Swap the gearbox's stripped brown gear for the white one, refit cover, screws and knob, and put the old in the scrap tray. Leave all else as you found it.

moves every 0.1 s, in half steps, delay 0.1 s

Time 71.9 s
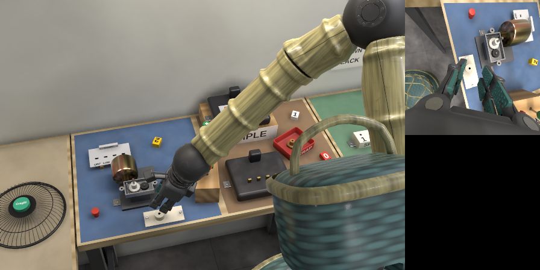C546 R478751430467593518521488597036e579611429

R510526492492472475500
R497524503492472475504
R482522514492472475500
R474518520492472475504
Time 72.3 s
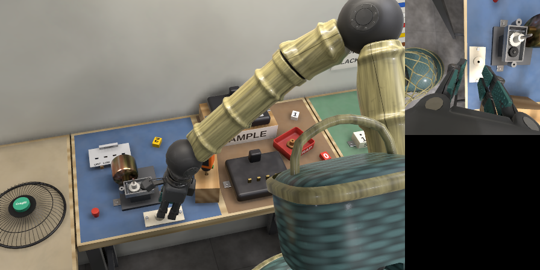C546 R479756429482598508498492600040e578622438

R472516522494474476500
R477514519495476480500
R484512512495482486500
R490506508496490491500
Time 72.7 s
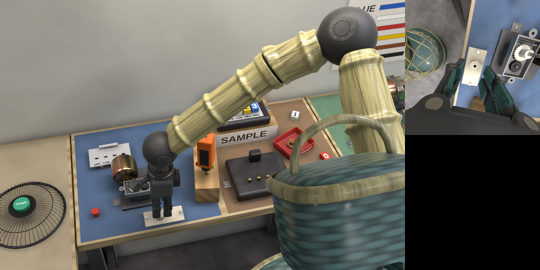C546 R474759433497600501479499598041e572633444

R495502503499496496500
R498500499
hold
hold
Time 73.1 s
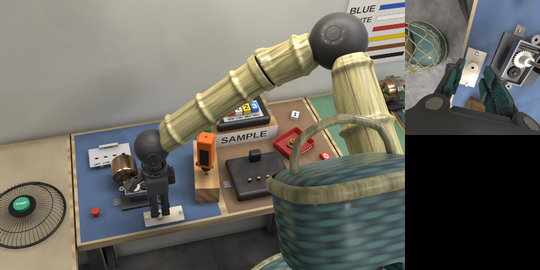C546 R473760434500600500476500597041e571634445

hold
hold
R500512500
R500526500
R499538502
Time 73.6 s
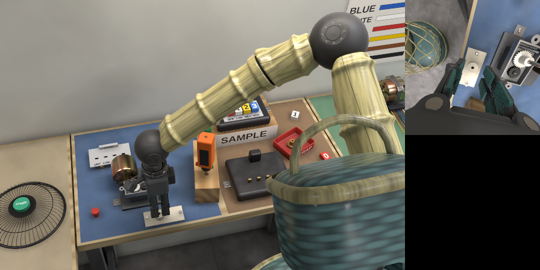C546 R473762434500600500476500597041e570635445

R499540502
R501534498
R501524498
R500512500
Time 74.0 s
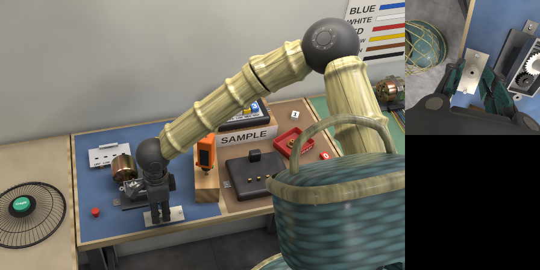C546 R473769434500600500476500597041e567639447

hold
hold
R500498500500500500460
hold
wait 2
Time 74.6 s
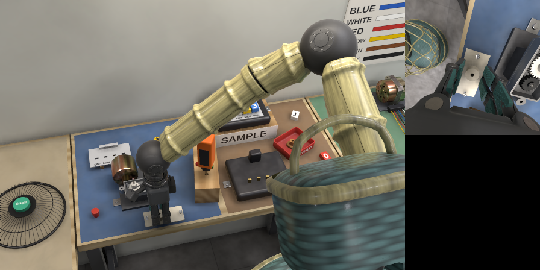C546 R473770435500600500476500597041e567639447

hold
hold
hold
hold
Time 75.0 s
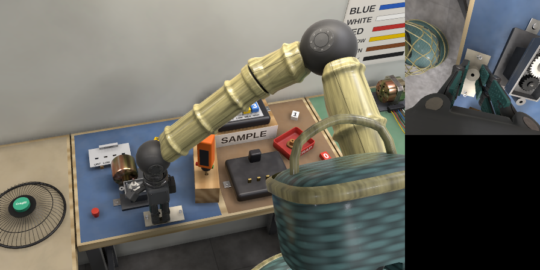C546 R473770435500600500476500597025e567639447

hold
hold
hold
hold
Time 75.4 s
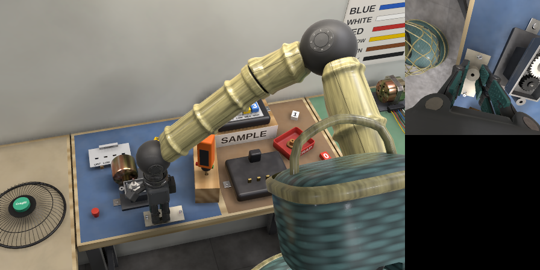C546 R473770435500600500476500597024e567639447

hold
hold
R501486498
R500470500
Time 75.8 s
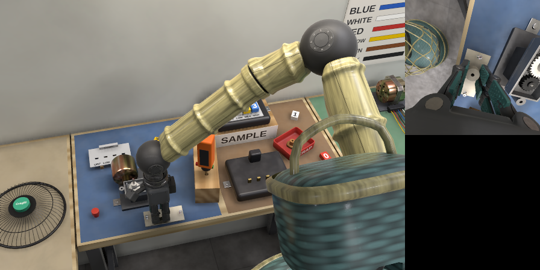C546 R473770434500600500476500597024e568639447

R498448499
R496432501
R495416503
R489410510e523460481
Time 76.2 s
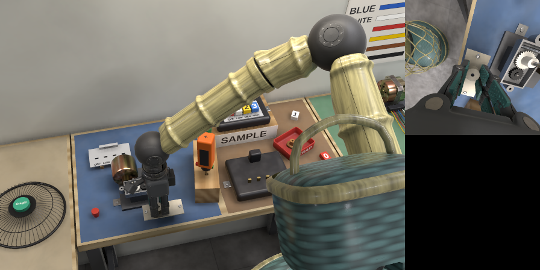C546 R472758435500600500476500597024e573632444

R474414522501498498500
R456426536
R440448548
R433470557500498500500
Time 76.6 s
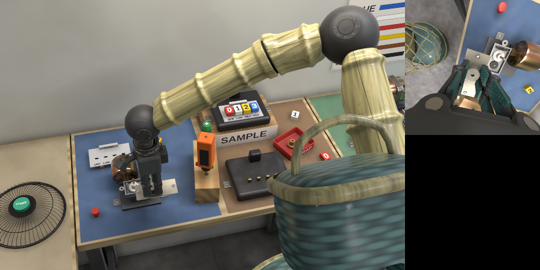C546 R466740440501600500475500597024e572629442

R441498551
R457524538
R476542521
R492548508
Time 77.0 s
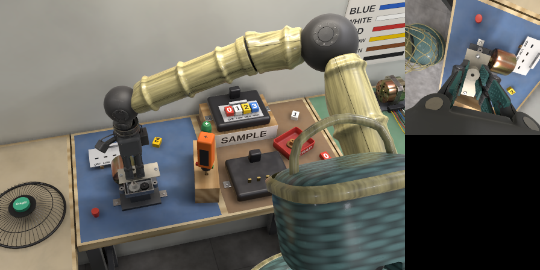C546 R455741450501600500474501597024e564637444

R500544500
R501530498500500500500
R501516498
hold
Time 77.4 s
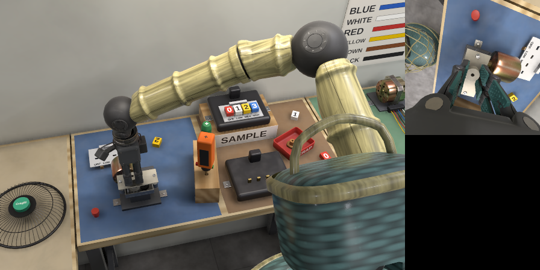C546 R454749450501600500474500597024e562640446

hold
hold
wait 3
R500506500
R499512502
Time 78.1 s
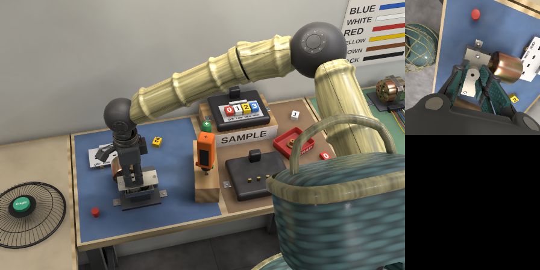C546 R454750450501600500474500597024e562640446

R499512502
R500508500
R500506500
R500506500e497496497
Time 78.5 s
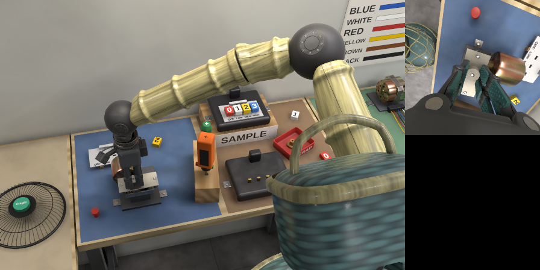C546 R454752451501600500474500597024e561641446

R500504500
R500504500
R500504500
R500504500
